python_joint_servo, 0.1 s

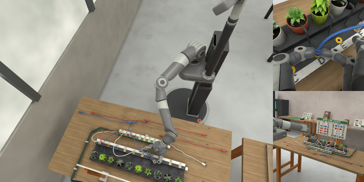R joints -49 99 67 67 53 -66 23, 283 805 50, 47 59 -66, 78 -63 0, 7, tips 0 -18 157, 30 94 177, 0 13 159, -30 99 175. Torso joints 906. Base. Camera 205 1032 1547, 19 -47 -86, -97 -22 -9
arm.servo_j([-0.848, 1.729, 1.169, 1.174, 0.922, -1.160, 0.409])
arm.gripper.move(0.007)
arm.move_thumb(0.000, -0.018, 0.157)
arm.move_index(0.030, 0.094, 0.177)
arm.move_middle(0.000, 0.013, 0.159)
arm.move_ring(-0.030, 0.099, 0.175)
torso.move(0.906)
base.move(0.000, 0.000, 0.000)

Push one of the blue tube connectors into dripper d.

arm.servo_j([-0.853, 1.737, 1.162, 1.162, 0.922, -1.150, 0.404])
arm.gripper.move(0.000)
arm.move_thumb(0.000, -0.006, 0.150)
arm.move_middle(0.000, -0.006, 0.147)
